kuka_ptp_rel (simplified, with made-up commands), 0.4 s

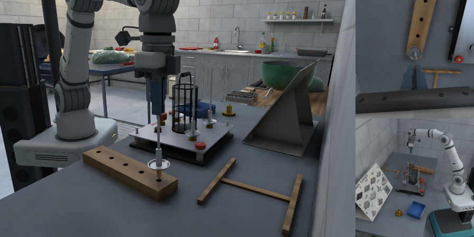R joints 45 26 76 0 78 -29, 469 -409 196, 0 0 -100, 28 96 0, 5. Torso joints 377. Base. Camera 565 -950 356, -9 94 -31, 99 10 1

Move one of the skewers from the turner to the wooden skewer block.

PTP_REL {A1 0.03, A2 0.57, A3 2.76, A4 0.00, A5 -3.33, A6 -0.03}
GRIP(0.0)
